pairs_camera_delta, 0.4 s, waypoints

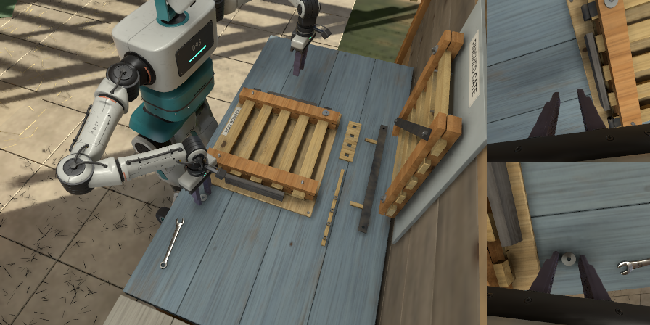R -139 115 1163, 0 58 81, -59 65 -47, 40. L 221 -375 1374, 0 59 81, -49 70 -51, 36. Base. Camera 1023, 0 -58 -81

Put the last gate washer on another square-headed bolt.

R: position x=+0 y=+0 z=+0 rotation rx=-0.1 ry=+0.0 rz=-0.1 grip=-24 | L: position x=+0 y=+0 z=+0 | base forward=+0 left=+0 turn_left=+0.0
